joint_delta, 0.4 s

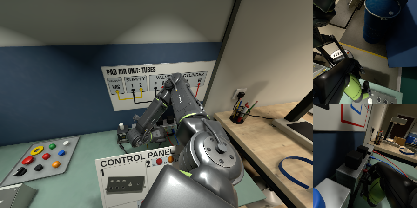R joints 100 56 -141 126 -110 107 34, 276 -421 40, 17 -43 -89, -67 -71 21, 1, tips 16 35 105, 18 58 107, 7 45 63, -10 44 56, -22 42 51. L joints 149 41 -128 108 118 -105 -123, 397 301 353, 57 39 -73, 82 -13 56, 12, tips 18 -28 106, 17 -66 108, 7 -44 74, -10 -40 66, -21 -39 60. Torso joints 441. Base. Head -56 36. Camera 68 -71 576, 45 -67 -59, -83 -56 0

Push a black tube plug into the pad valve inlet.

R512509509480519496465499t505516491i505481487m500501499r500500500l500500500 L499498500499500500500501t500500500i500500500m500500499r500499500l500500500 B500500500 E501500
